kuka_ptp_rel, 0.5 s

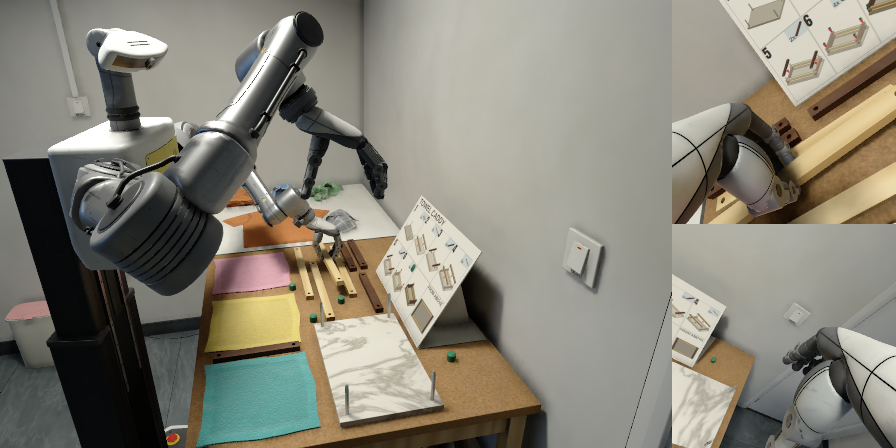R joints 73 78 -28 118 -96 101 -126, 499 -258 516, 0 0 -100, 100 0 0, 104, tips 9 -10 133, 25 112 135, 7 113 135, -11 113 131. L joints 12 78 -58 125 7 -55 89, 477 393 58, 0 0 -100, -98 -17 0, 18, tips 16 -32 134, 25 -67 135, 6 -67 135, -11 -66 132. Torso joints 784. Base. Camera 465 -1010 771, 3 92 -39, 100 -4 -2

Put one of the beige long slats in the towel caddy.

L: PTP_REL {A1 0.16, A2 0.74, A3 0.34, A4 1.04, A5 0.69, A6 -0.47, A7 -0.06}
L: GRIP(3.7)
L: SET_thumb({thumb_x -1.3, thumb_y 0.2, thumb_z 0.1})
L: SET_middle({middle_x -0.6, middle_y 0.9, middle_z 0.5})
L: SET_ring({ring_x -0.2, ring_y 0.9, ring_z -0.6})
